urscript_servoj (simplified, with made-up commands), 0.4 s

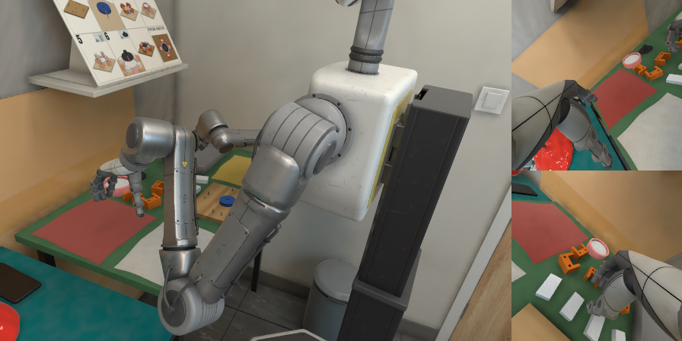R joints 37 34 -55 112 22 -76 51, 605 -78 80, -1 0 -100, 94 34 -1, 35, tips 14 25 134, 26 77 135, 7 77 135, -11 43 71. L joints 14 20 -11 143 13 -115 28, 487 263 196, 0 0 -100, -100 0 0, 104, tips 9 10 133, 25 -112 135, 6 -113 135, -11 -113 131. Torso joints 760. Base. Camera -118 771 696, 40 -79 -46, -86 -50 10
right: servoj([0.6374, 0.5915, -0.9601, 1.9633, 0.3794, -1.3287, 0.8974])
right: rq_move(168)
right: set_thumb([0.014, 0.025, 0.134])
right: set_index([0.026, 0.077, 0.135])
right: set_middle([0.007, 0.077, 0.135])
right: set_ring([-0.011, 0.043, 0.071])
left: servoj([0.2416, 0.3556, -0.1963, 2.4983, 0.2221, -2.0107, 0.4855])
left: rq_move(0)
left: set_thumb([0.009, 0.010, 0.133])
left: set_index([0.025, -0.112, 0.135])
left: set_middle([0.006, -0.113, 0.135])
left: set_ring([-0.011, -0.113, 0.131])
set_torso([0.760])
set_base([0.000, 0.000, 0.0000])

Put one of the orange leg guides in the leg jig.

right: servoj([0.7395, 0.4913, -0.9506, 1.6908, 0.4256, -1.2132, 0.8332])
right: rq_move(167)
right: set_index([0.026, 0.078, 0.135])
right: set_middle([0.007, 0.076, 0.134])
left: servoj([0.2413, 0.3552, -0.1956, 2.5000, 0.2230, -2.0119, 0.4857])
set_base([0.000, 0.000, 0.0001])
